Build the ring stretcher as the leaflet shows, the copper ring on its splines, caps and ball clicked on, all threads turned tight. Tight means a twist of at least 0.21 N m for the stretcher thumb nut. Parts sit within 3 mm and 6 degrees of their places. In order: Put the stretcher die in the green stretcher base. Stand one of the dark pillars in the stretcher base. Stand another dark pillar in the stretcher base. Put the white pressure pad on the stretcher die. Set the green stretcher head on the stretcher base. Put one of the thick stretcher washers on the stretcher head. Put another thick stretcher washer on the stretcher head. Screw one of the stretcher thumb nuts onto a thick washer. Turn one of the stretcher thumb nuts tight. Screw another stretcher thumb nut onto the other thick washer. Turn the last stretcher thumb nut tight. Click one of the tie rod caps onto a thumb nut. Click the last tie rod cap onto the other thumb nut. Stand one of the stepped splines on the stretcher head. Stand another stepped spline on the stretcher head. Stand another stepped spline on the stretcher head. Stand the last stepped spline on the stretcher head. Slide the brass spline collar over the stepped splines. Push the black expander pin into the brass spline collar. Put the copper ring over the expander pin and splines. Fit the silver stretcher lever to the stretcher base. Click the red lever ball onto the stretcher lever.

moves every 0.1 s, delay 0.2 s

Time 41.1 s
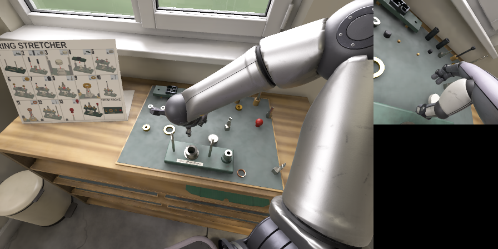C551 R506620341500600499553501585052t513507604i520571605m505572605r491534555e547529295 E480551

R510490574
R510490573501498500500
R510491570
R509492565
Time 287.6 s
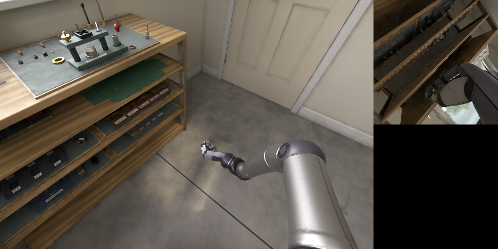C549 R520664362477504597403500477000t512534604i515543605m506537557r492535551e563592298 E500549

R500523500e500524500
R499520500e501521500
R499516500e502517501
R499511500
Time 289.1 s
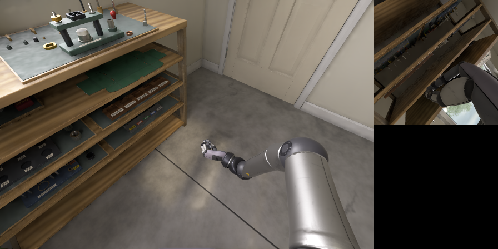C549 R521663362477504597403500477000t512534604i515543605m506537557r492535551e563590299 E500549

R500519499e500520500
R500524499e500525500
R499528500e499529500
R499532500e499533500
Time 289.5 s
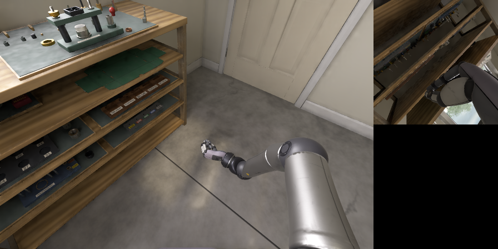C549 R521663362477504597403500477000t512534604i515543605m506537557r492535551e563590299 E500549

R499532500e499533500
R500532500e499533500
R500530500e500531500
R500530500e500531500
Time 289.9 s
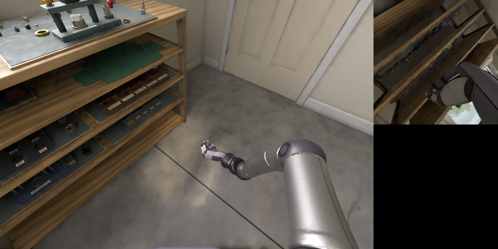C549 R521664362477504597403500477000t512534604i515543605m506537557r492535551e563591298 E500549

R499530499e500530500
R499529499e500530500
R500528500e500529500
R500528500e500529500
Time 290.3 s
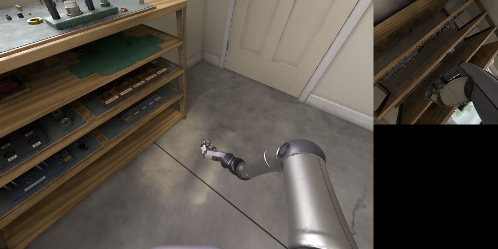C549 R521664362477504597403500477000t512534604i515543605m506537557r492535551e563591298 E500549

R500529500e500530500
R500529499e500529500
R499529500e500530500
R499528500e500529500
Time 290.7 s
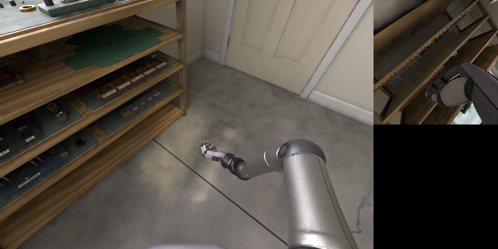C549 R521664362477504597403500477000t512534604i515543605m506537557r492535551e563592298 E500549

R499527500e500529500
R500525500e500526500
R500525499e500526500
R500526499e500526500
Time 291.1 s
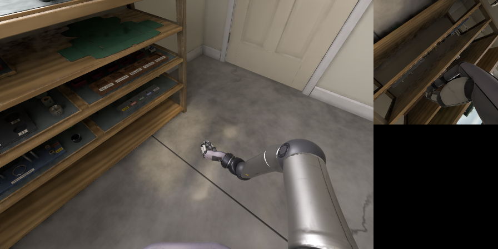C549 R520664362477504597403500477000t512534604i515543605m506537557r492535551e563592298 E500549

R500526499e500527500
R500525500e500526500
R500524500e500525500
R500525500e500526500
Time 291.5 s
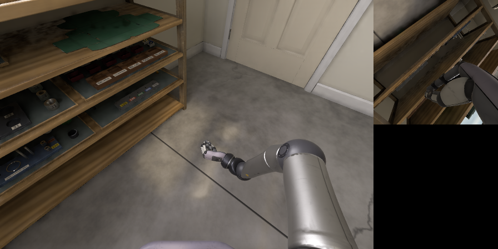C549 R521665362477504597403500477000t512534604i515543605m506537557r492535551e563592298 E500549

R499525500e500526500
R499525500e500526500
R499525500e500526500
R500525500e500525500
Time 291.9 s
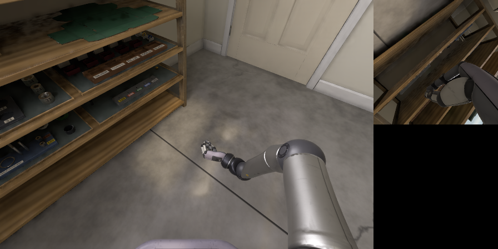C549 R521665362477504597403500477000t512534604i515543605m506537557r492535551e563592298 E500549

R500526500e500526500
R500526500e500527500
R500525500e500526500
R500525500e500525500
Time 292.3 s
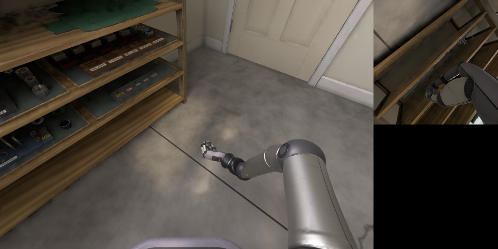C549 R521665362477504597403500477000t512534604i515543605m506537557r492535551e563592298 E500549

R500527499e500528500
R500526499e500527500
R500524500e500525500
R500523500e500524500
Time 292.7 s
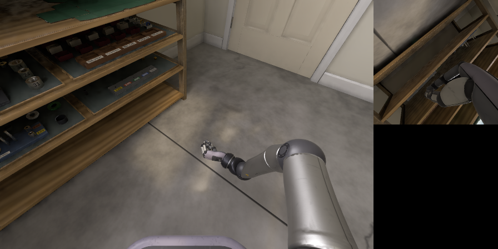C549 R521665362477504597403500477000t512534604i515543605m506537557r492535551e563592298 E500549

R500523500e500524500
R500523500e500524500
R499523500e500524500
R500521500e501522500
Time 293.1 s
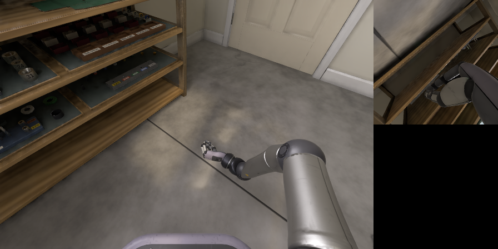C549 R521665362477504597403500477000t512534604i515543605m506537557r492535551e563592298 E500549

R500518500e502519500
R500514500e502515501
R500509500
hold
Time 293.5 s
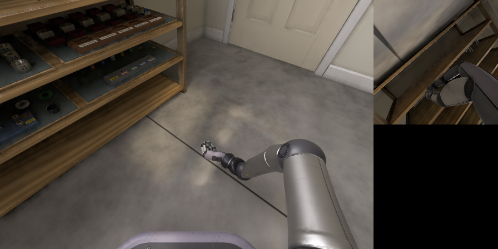C549 R521664362477504597403500477000t512534604i515543605m506537557r492535551e563591298 E500549

hold
hold
hold
E490497
